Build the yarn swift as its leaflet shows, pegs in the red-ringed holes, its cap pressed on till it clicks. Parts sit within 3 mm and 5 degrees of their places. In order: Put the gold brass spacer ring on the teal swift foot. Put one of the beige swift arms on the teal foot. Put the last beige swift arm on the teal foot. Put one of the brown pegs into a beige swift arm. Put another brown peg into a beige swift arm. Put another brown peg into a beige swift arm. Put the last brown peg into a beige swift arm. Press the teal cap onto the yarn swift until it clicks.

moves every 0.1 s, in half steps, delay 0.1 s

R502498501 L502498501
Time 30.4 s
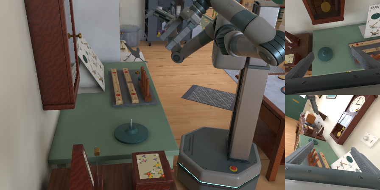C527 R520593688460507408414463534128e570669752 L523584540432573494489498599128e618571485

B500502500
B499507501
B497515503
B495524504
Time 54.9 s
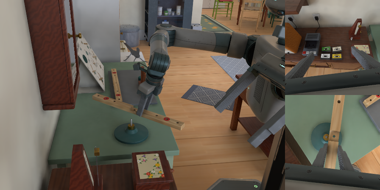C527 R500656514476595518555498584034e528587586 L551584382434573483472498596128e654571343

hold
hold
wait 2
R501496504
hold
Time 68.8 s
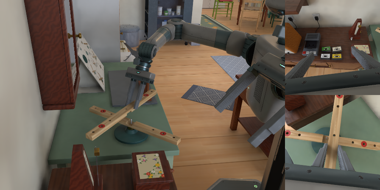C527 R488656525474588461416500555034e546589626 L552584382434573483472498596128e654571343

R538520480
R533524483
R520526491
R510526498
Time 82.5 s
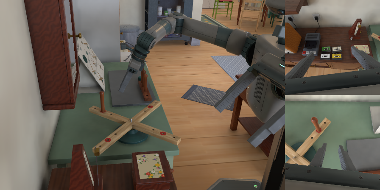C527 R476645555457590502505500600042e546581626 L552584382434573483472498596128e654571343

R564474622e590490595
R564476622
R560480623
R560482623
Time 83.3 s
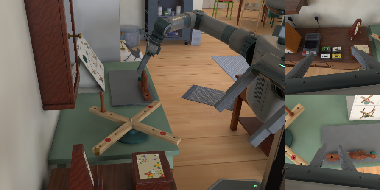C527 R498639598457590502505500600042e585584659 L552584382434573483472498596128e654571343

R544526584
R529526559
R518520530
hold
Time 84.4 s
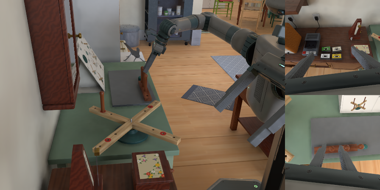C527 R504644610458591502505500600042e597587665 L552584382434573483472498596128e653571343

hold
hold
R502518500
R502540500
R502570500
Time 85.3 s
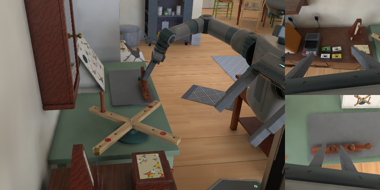C527 R504658610458591502505500600042e596591665 L552584382434573483472498596128e654571343

R502548500
R502528500
hold
hold
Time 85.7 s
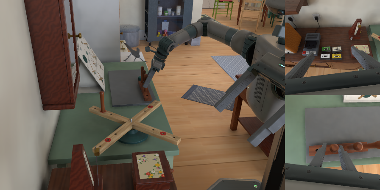C527 R504668610458591502505500600042e595595664 L551584382434573483472498596128e654571343

hold
R502498500500500500460
R502498500500500500460
R502498500500500500462
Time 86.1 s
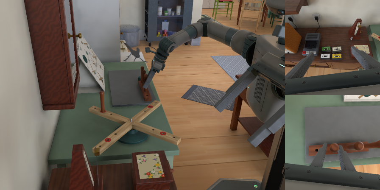C527 R504668610458591502505500600022e595595664 L552584382434573483472498596128e654571343

hold
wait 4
R500478500e502486501
R502460500
R502442493
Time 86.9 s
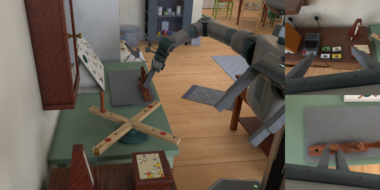C527 R504667610458591502505500600017e595595664 L551584382434573483472498596128e654571343

R507436480500498500500
R514436451500494500500
R521438420500488500500
R528448392500484500500e448472476
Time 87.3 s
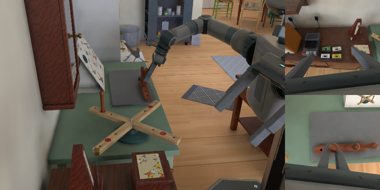C527 R505657605457590501503500600017e595591664 L552584382434573483472498596128e654571343

R531456377500482500500e437472471
R533466370500482500500e426468461
R534470367500482498500
R536476367500482498500
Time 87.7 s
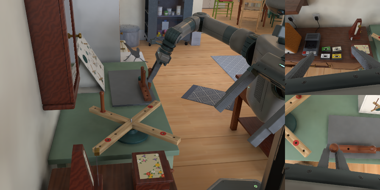C527 R510649585457590498493500600017e585586660 L552584382434573483472498596128e654571343

R536476367500482500500
R536478367498482500500e408474430
R536480367498482500500e409466424
R536480367498482499500
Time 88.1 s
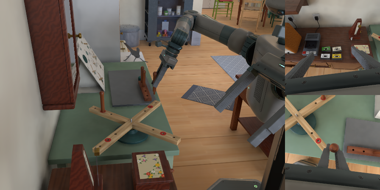C527 R515646562458591493483499599017e570582650 L551584382434573483472498596128e653571343

R536480367500480500500
R536482367500480500500
R534482366500480500500e412472388
R534484367498482500500e421470382
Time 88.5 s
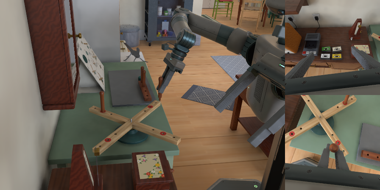C527 R521643540459591489472499596017e554576634 L551584382434573483472498596128e654571343

R536486367498482500500e426474379
R538492366498482500500e432478371
R536500367500482498500e437486365
R534510374500484498500
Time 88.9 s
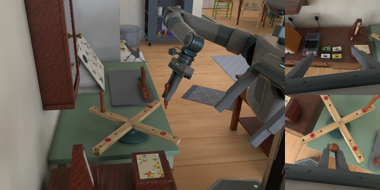C527 R527641517460591485463499593017e541572614 L552584382434573483472498596128e654571343

R533522384498486500500
R527528411498490500500
R519528437498492500500
R511518468
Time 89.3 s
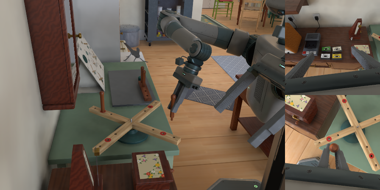C527 R531645498462591482456499590017e532572592 L551585382434573483472498596128e653571343

hold
hold
R502498501
hold
hold
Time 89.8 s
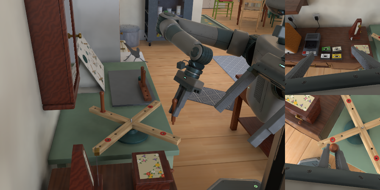C527 R532647496463591481454500589017e530574588 L552584382434573483472498596128e653571343

R486504493
R470510487
R453518479e495516487
R448522476e494518485
R457526478e494520483
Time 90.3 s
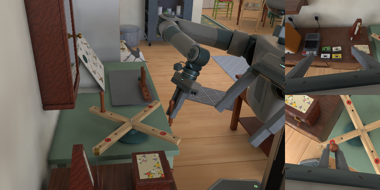C527 R528648494463591481454500589017e530576587 L552584382434573483472498596128e653571343

R471528485
R486526493499500502500
R496524499
R502522500501500506500
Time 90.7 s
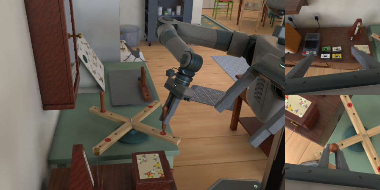C527 R522653490463591481454500589017e529579585 L551585382434573483472498596128e653571343

R504520499504500509500
R506520499507500513500
R508522498509500512500
R506526500507500511500
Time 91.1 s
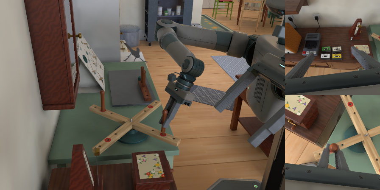C527 R522657490459589483455496589017e528582582 L552584382434573483472498596128e653571343

R503530503
R501532504
R499532504e498518492
Re499512494
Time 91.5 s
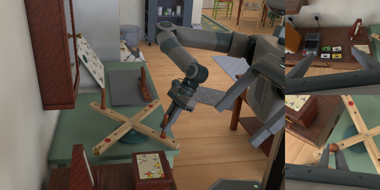C527 R523661490455588485455492589017e527584578 L552584382434573483472498596128e653571343

hold
R500496502500500498500
R500486502499500494500
R499478504496500491500
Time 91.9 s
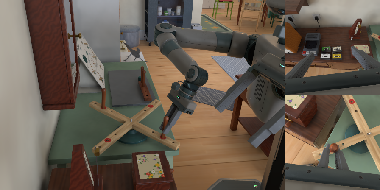C527 R523664490454588485455491589017e527585578 L552585382434573483472498596128e653571343

R497476505493500489500
R497476505491500490500
R499480504494500491500
R499486502
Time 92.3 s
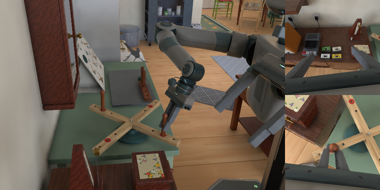C527 R522660490460590483455497589017e528584583 L552585382434573483472498596128e654571343

R500492502497500497500
hold
hold
hold
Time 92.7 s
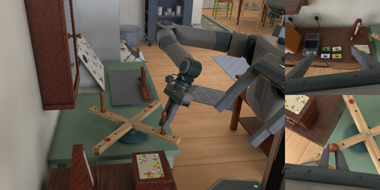C527 R522659490462591481455500589017e528584585 L551585382434573483472498596128e654571343

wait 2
R502500501
hold
R503500503
hold
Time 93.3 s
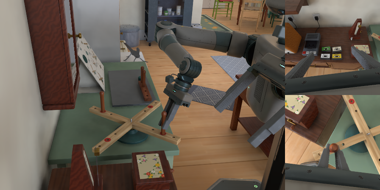C527 R522659490462591480455500589017e528584585 L552584382434573483472498596128e654571343

hold
hold
R502498501500500500525
hold
hold
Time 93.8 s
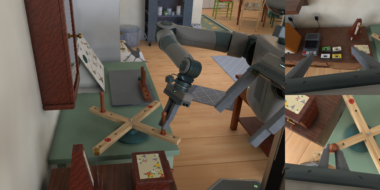C527 R522659491462591480454500589018e528584585 L552584382434573483472498596128e654571343

hold
R510492506500502500500
R522480515500504500500
R536464534500506502500
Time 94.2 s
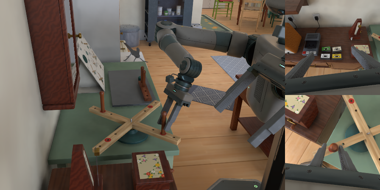C527 R523658491462591481455500589042e528583585 L551585382434573483472498596128e654571343

R544452559500510502500e515460533
R538446585500516502500e522454562
R521448608500520500500e533456591
R502454623500522500500e543466613
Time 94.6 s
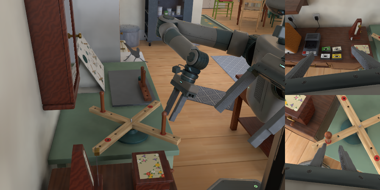C527 R529651501460590483461500592042e530578591 L552585382434573483472498596128e654571343

R486462632500522500500e554474623
R476468634500522502500
R468474634500520502500
R466478633500520502500
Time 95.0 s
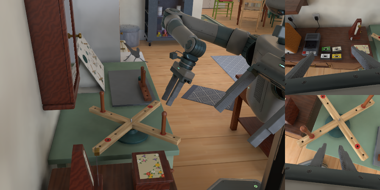C527 R526645522458590488473500596042e539573611 L551584382434573483472498596128e653571343

R462480634500520502500e582504620
R462482634500520502500e586504610
R462484634500522502500e588506604
R464486633500522502500e589516597
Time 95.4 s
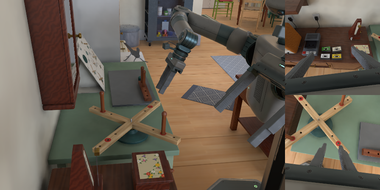C527 R520642544456589492484500599042e552574631 L551584382434573483472498596128e654571343

R464486633500520502500e590518587
R464486635500520502500e592516580
R466486634500520502500
R467486636500520502500
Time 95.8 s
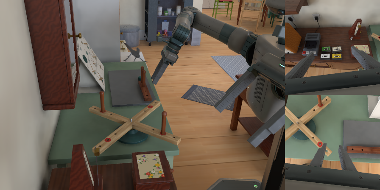C527 R513639566455589498495500600042e568577647 L552584382434573483472498596128e654571343

R470490635500520502500
R471492637500520502500
R473494637502520501500e577520544
R475498636502520501500e574518539
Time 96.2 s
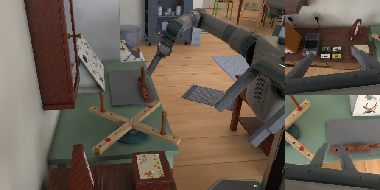C527 R508638589454589502507501600042e583581658 L552584382434573483472498596128e653571343

R477502636502520501500e568516532
R478512632500518502500
R478520625500516502500
R481526606500512502500
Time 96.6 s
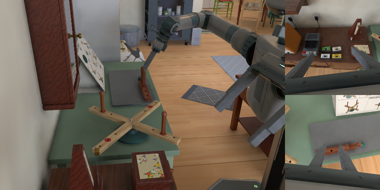C527 R503639612454589508517500598042e595584664 L552584382434573483472498596128e653571343

R487528580502508501500
R494522549
R498514523
R501504510500502502500
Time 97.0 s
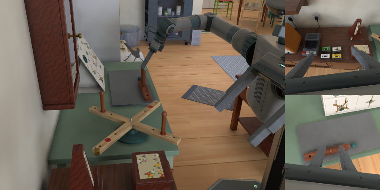C527 R501644625455589510522500598042e601588666 L552584382434573483472498596128e653571343

hold
hold
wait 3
R501498498
hold
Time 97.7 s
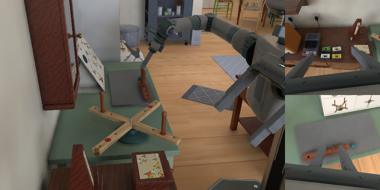C527 R501644626454588511523500597042e602588667 L552584382434573483472498596128e653571343

R501498498
hold
hold
R502518500
R502540500
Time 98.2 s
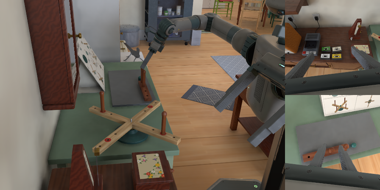C527 R501644625454588511523500597042e602588666 L552584382434573483472498596128e653571343

R502570500
R500586500e496516499
R502590500 Le502496501
R502582500
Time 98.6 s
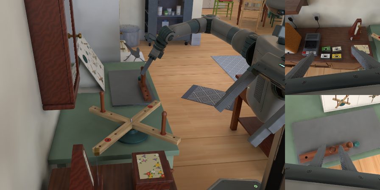C527 R501656625454588511523500597042e601591667 L552584382434573483472498596128e653571343

R502566501
R502550501
R502526500
hold
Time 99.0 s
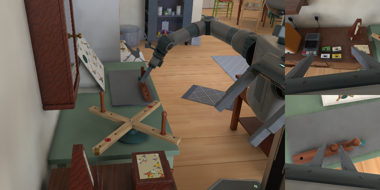C527 R501667625454588511523500597042e600593666 L552584382434573483472498596128e654571343

R502500500
hold
R502498500500500500460
R502498500500500500460
R502498500500500500465
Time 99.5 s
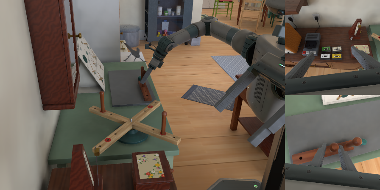C527 R501668625454588511523500597035e600594666 L552584382434573483472498596128e654571343

hold
hold
hold
R500478500
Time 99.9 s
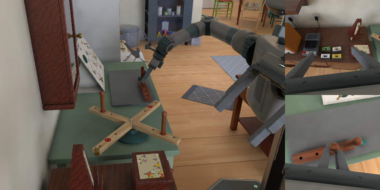C527 R501668625454588511523500597016e600594666 L552584382434573483472498596128e654571343

R500460498
R499442490
R498436476500498500500
R494438444500496500500
